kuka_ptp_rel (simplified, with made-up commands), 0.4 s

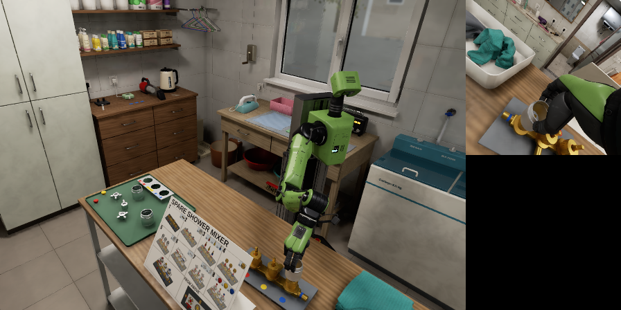R joints 48 36 78 -100 39, 594 -510 974, 0 -2 -100, 49 -87 2, 43, tips 15 17 124, 24 74 125, 6 74 125, -11 43 56. Torso joints 637. Base. Camera 1197 -995 1775, -82 33 -47, 35 93 3

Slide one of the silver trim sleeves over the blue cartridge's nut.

PTP_REL {A1 -0.67, A2 0.02, A3 -0.18, A4 0.70, A5 0.37}
GRIP(27.8)
